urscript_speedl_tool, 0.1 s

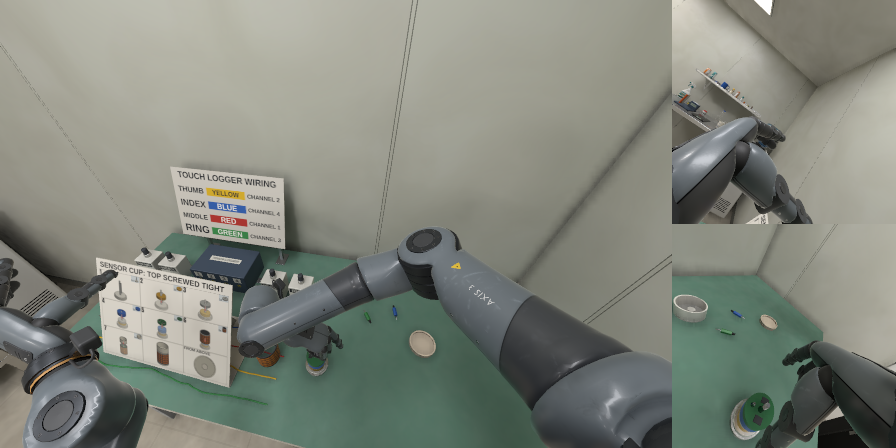R -48 653 276, 2 100 1, 99 -2 -16, 71, tips 17 -13 122, 29 106 123, 6 44 75, -13 40 66. L -433 309 240, -25 3 97, 90 38 22, 96, tips 17 13 122, 29 -106 123, 6 -107 125, -18 -107 121. Base. Camera 778, 0 65 76, 100 0 0

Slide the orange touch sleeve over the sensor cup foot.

speedl(in_tool([0.000, 0.000, 0.000, 0.00, 0.00, 0.00]), a=5) # right
rq_move(67) # right
set_thumb([0.000, 0.000, 0.000]) # right
set_index([0.000, 0.000, 0.000]) # right
set_middle([0.000, 0.000, 0.000]) # right
set_ring([0.000, 0.000, 0.000]) # right
speedl(in_tool([0.000, 0.000, 0.000, 0.00, 0.00, 0.00]), a=5) # left
rq_move(0) # left
set_thumb([0.000, 0.000, 0.000]) # left
set_index([0.000, 0.000, 0.000]) # left
set_middle([0.000, 0.000, 0.000]) # left
set_ring([0.000, 0.000, 0.000]) # left
set_base([0.000, 0.000, 0.00])
